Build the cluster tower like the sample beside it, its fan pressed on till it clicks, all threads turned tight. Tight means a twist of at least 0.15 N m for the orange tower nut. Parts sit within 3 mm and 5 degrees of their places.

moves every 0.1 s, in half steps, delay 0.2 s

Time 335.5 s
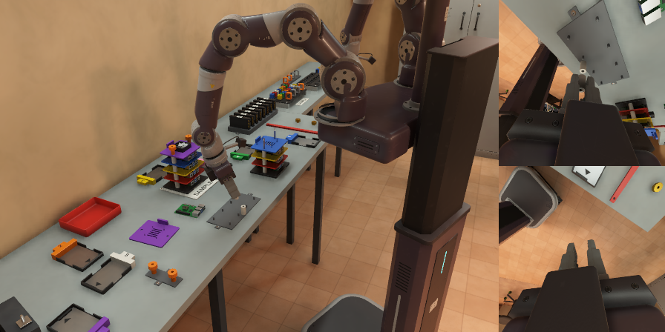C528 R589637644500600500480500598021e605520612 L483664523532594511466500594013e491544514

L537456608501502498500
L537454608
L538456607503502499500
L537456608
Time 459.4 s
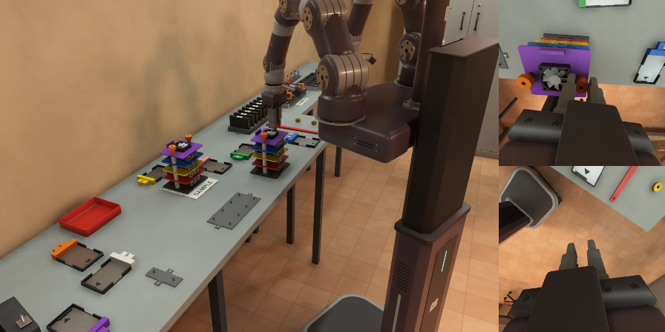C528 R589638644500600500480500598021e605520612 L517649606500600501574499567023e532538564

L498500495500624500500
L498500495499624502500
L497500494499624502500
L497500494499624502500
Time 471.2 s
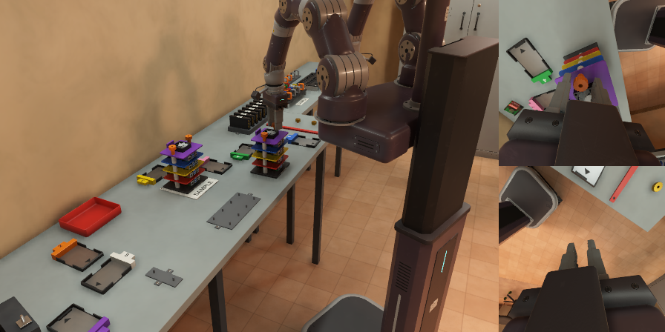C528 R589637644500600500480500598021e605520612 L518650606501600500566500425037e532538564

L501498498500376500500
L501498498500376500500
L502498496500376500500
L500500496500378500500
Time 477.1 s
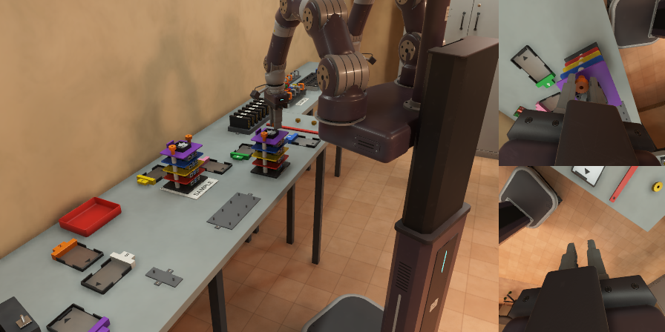C528 R589638644500600500480500598021e605520612 L518650607501600501529500404023e533539565

L498500495500540500500
L498500495500546500500
L498500495500574500500
L498500495500604500500
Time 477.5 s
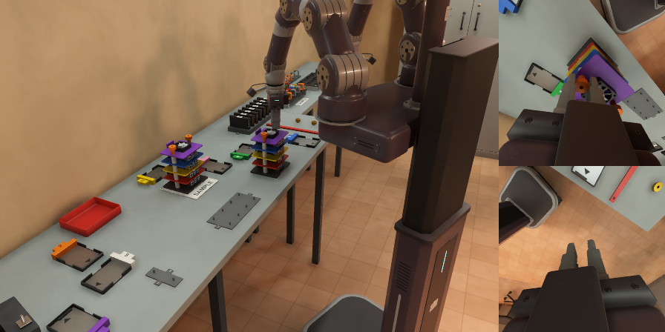C528 R589638644500600500480500598021e605520612 L518650607500600501499501400023e533538565

L498500495500620500500
L497500496500616500500
L497500496500574500500
L497500496500530500500
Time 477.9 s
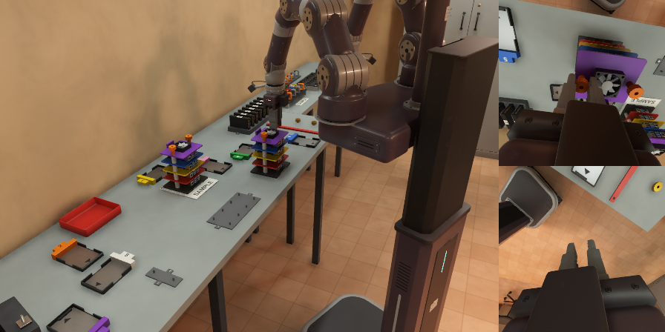C528 R589638644500600500480500598021e605520612 L518650607500600500432500426023e533539565

hold
hold
L499498497500500500500
hold
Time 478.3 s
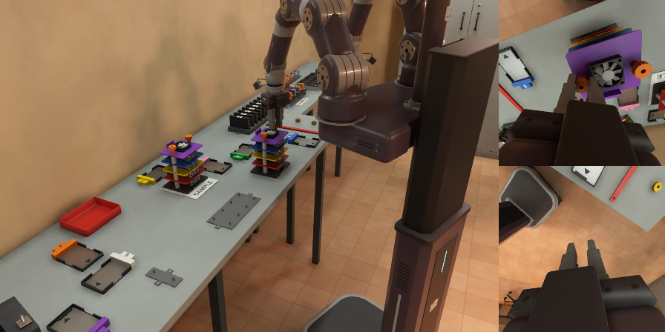C528 R589638644500600500480500598021e605520612 L518650607500600500417500445023e533539565

hold
hold
L499498497500500500500
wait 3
L500498496500500500514
hold
hold
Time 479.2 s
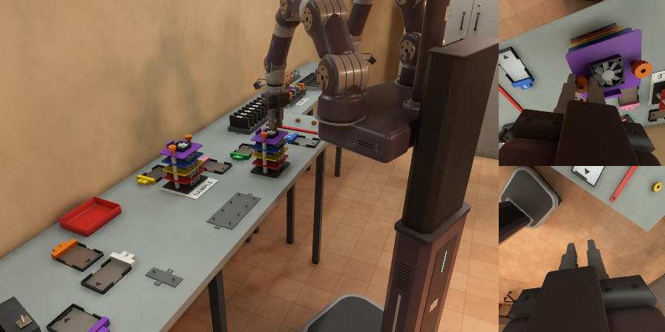C528 R589637644500600500480500598021e605520612 L518650607500600500417500445028e533539565

hold
hold
L499498497500468500500
L499498497500420500500
L499500497500388500500
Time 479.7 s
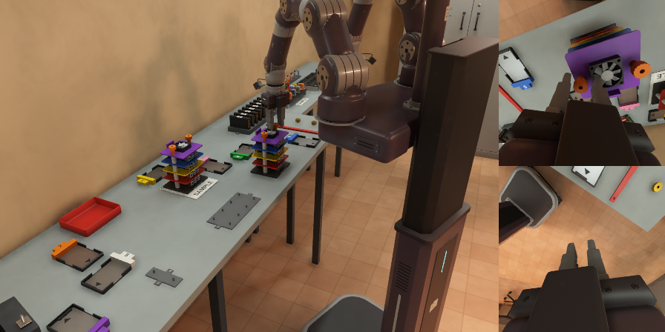C528 R589637644500600500480500598021e605520612 L518650607500600500418500443037e533539565

L499500497500378500500
L499498497500378500500
L500498496500378500500
L500498496499380502500
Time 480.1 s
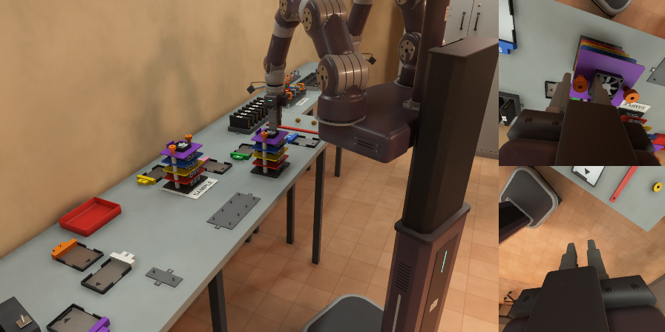C528 R589637644500600500480500598021e605520612 L518650607500600500482500402037e532539565

L501498498499378502500
L501498498500380500500
L501498498500380500500
L499498497500378500500
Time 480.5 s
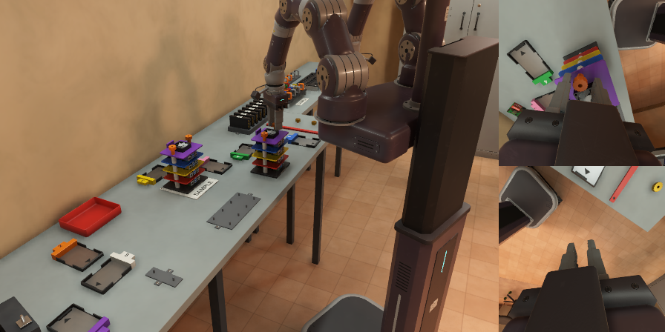C528 R589637644500600500480500598021e605520612 L518650607500600500563500423037e533539565

L499498497500378500500
L500498496500378500500
L502500496499378502500
L501500498499378502500
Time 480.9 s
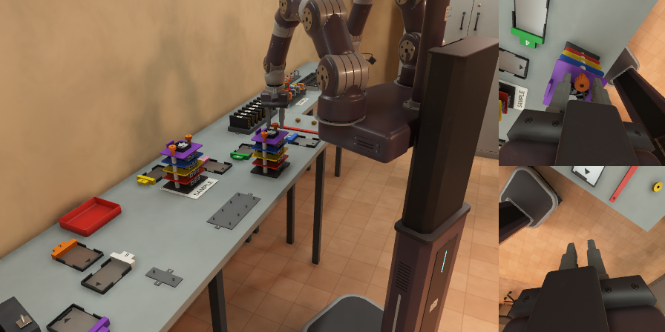C528 R589637644500600500480500598021e605520612 L518650606501600500600499499037e532539565

L499498497500378500500
L499498497500378500500
L499498497500378500500
L501498498500378500500
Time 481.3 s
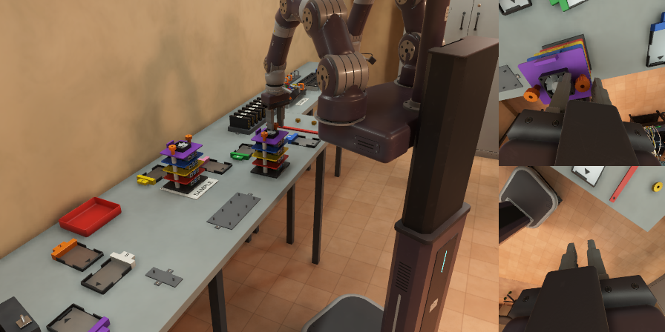C528 R589637644500600500480500598021e605520612 L518650606500600500565500576037e532539565

L499498497502380501500
L499498497502380501500
L502498496500378500500
L502498496500378500500
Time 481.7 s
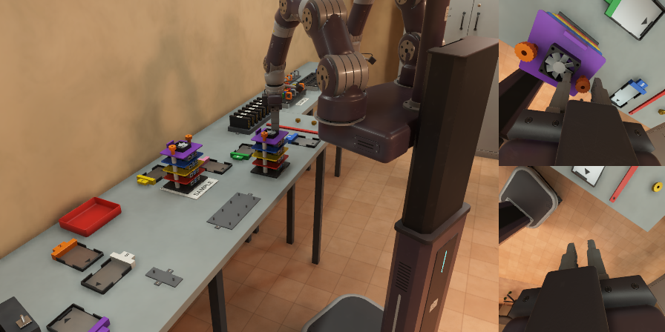C528 R589637644500600500480500598021e605520612 L518650606500600500484500599037e532539565

L501498498500378500500
L499498497500408500500
L499498497500456500500
hold
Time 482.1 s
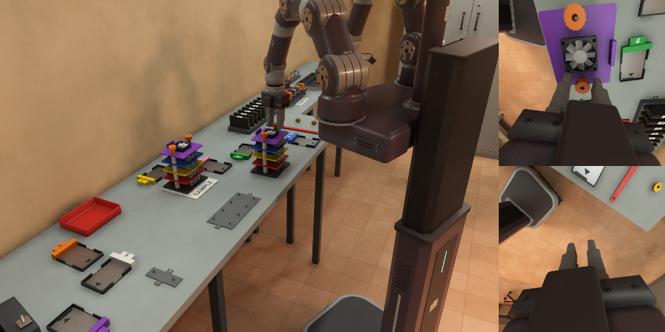C528 R589637644500600500480500598021e605520612 L518650606501600500415500552037e532539565

hold
L501500498500500500500
L500500500
L500498500
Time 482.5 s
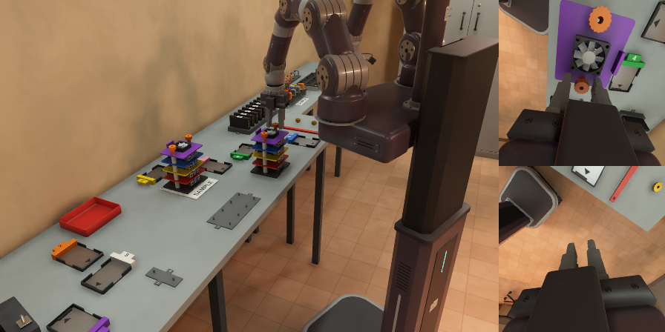C528 R589637644500600500480500598021e605520612 L518650606501600500410500543037e532539565

hold
hold
L502498496500500500463
hold
hold
